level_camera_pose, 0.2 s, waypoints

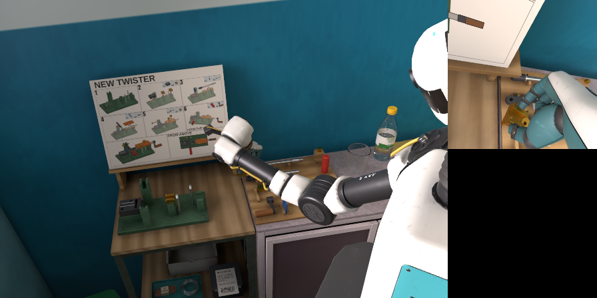R 10 798 981, -8 99 -9, 38 11 92, 13, tips 16 27 124, 16 64 125, 6 45 63, -11 43 56, -22 42 51. Base. Camera 911, -4 59 81, 100 7 0
R502700495492599491538511592013t500500500i500500500m500500500r500500500l500500500 B500500500

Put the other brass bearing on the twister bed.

R488697489491599488518514597000t502518495i502484495
